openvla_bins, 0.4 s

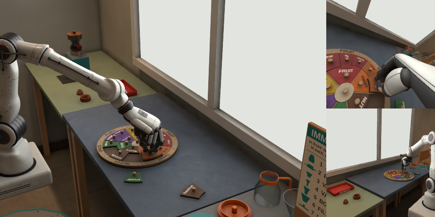R -58 160 1672, 2 90 44, 98 7 -17, 2, tips 21 53 176, 34 77 178, 8 77 177, -14 60 82, -31 58 74. Base. Camera 1696, -1 -90 -43

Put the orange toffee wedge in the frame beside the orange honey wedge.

128 133 131 130 128 127 0 128 128 128 128 128 128 128 128 128 128 128 128 128 128 128 128 128 128
